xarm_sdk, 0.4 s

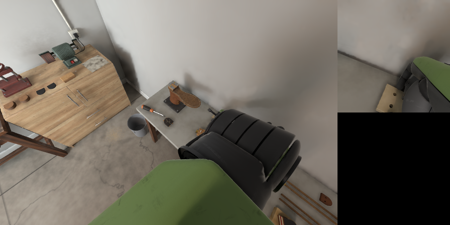R 232 -610 0, 20 0 -98, 0 -100 0, 27, tips 16 17 107, 16 76 108, 6 43 74, -10 40 66. Base. Camera 103 -43 828, 40 -33 -86, -63 -78 0
arm.set_servo_cartesian([231.6, -610.4, -0.3, -180.0, -11.6, 0.3])
arm.set_gripper_position(243)
arm.move_thumb(15.8, 17.0, 106.7)
arm.move_index(16.1, 75.9, 108.1)
arm.move_middle(6.4, 43.2, 73.7)
arm.move_ring(-9.9, 40.1, 65.9)
base.move(0.0, 0.0, 0.0)

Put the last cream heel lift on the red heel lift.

arm.set_servo_cartesian([236.0, -609.0, 19.2, -180.9, -12.0, 4.6])
arm.set_gripper_position(106)
arm.move_thumb(16.0, 22.1, 105.9)
arm.move_index(16.6, 71.9, 106.0)
arm.move_middle(6.4, 43.2, 71.2)
arm.move_ring(-9.9, 40.0, 63.3)
base.move(-0.1, 0.0, 0.0)
